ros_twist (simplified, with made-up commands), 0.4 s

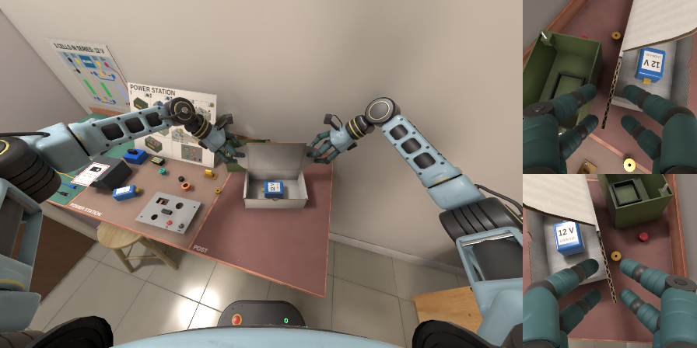R 581 -179 951, 14 60 -79, 97 -24 0, 20, tips 19 -19 131, 19 18 130, -19 18 130, -19 -18 130. L 580 89 951, 14 -60 -79, -97 -24 0, 25, tips 19 21 131, 19 -21 131, -19 -20 131, -19 20 131. Base. Camera 133 0 1368, 65 1 -76, 1 -100 0

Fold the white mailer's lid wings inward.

right_twist: {linear: {x: -0.019, y: 0.016, z: -0.006}, angular: {x: 0.01, y: -0.08, z: -1.00}}
right_gripper: {position: 0.025}
right_thumb: {thumb_x: 0.000, thumb_y: 0.000, thumb_z: 0.000}
right_index: {index_x: 0.000, index_y: 0.000, index_z: 0.000}
right_middle: {middle_x: 0.000, middle_y: 0.000, middle_z: 0.000}
right_ring: {ring_x: 0.000, ring_y: 0.000, ring_z: 0.000}
left_twist: {linear: {x: -0.019, y: -0.016, z: -0.006}, angular: {x: -0.01, y: -0.09, z: 1.01}}
left_gripper: {position: 0.025}
left_thumb: {thumb_x: 0.000, thumb_y: 0.000, thumb_z: 0.000}
left_index: {index_x: 0.000, index_y: 0.000, index_z: 0.000}
left_middle: {middle_x: 0.000, middle_y: 0.000, middle_z: 0.000}
left_ring: {ring_x: 0.000, ring_y: 0.000, ring_z: 0.000}
cmd_vel: {linear: {x: 0.000, y: 0.000}, angular: {z: 0.000}}
